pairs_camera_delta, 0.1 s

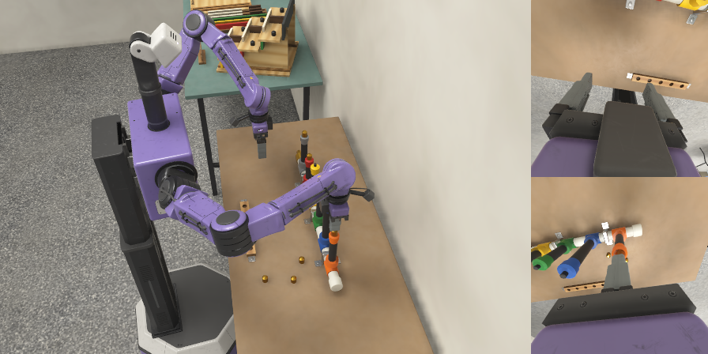R 204 145 1438, 4 73 69, 13 68 -72, 0. L -18 -112 1753, 4 72 69, 13 68 -72, 94. Base. Camera 2146, -4 -72 -69

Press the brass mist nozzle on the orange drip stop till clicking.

R: position x=+0 y=-5 z=-5 rotation rx=+0.1 ry=-0.3 rz=+0.3 | L: position x=+1 y=+0 z=-1 | base forward=+0 left=+0 turn_left=+0.0
